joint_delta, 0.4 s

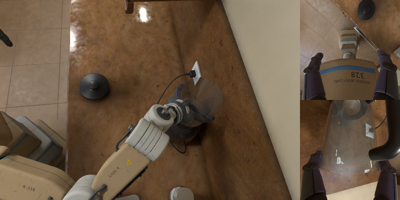R joints 68 75 -40 80 -62 -22 2, 541 -624 337, 79 -20 -59, 24 97 0, 126, tips 0 -73 146, 0 71 147. L joints 162 -20 -119 68 -55 83 -83, 283 -36 463, 0 0 -100, 0 -100 0, 126, tips 0 75 146, 0 -74 147. Torso joints 648. Camera 198 -628 969, 36 18 -91, 61 -79 8

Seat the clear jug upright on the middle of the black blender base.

R474516499526519506516486t500529506i500457504 L500500500500500499500500
